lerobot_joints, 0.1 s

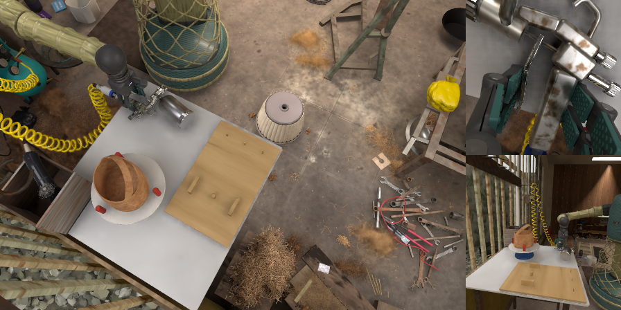R joints 74 34 101 98 76 94 1, 775 -77 20, 0 -1 -100, 87 -48 0, 55. Torso joints 553. Base. Camera 1395 277 1054, -35 1 -94, 2 100 0
{"j1.pos": 74.1, "j2.pos": 34.0, "j3.pos": 100.9, "j4.pos": 98.0, "j5.pos": 76.4, "j6.pos": 93.7, "j7.pos": 1.3, "grip.pos": 49, "t1.pos": 553.4, "forward.pos": 0.0, "left.pos": 0.0, "turn_left.pos": 0.0}

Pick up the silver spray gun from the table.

{"j1.pos": 74.1, "j2.pos": 34.1, "j3.pos": 100.9, "j4.pos": 98.1, "j5.pos": 76.5, "j6.pos": 93.7, "j7.pos": 1.4, "grip.pos": 25, "t1.pos": 553.3, "forward.pos": -0.3, "left.pos": 0.0, "turn_left.pos": 0.0}
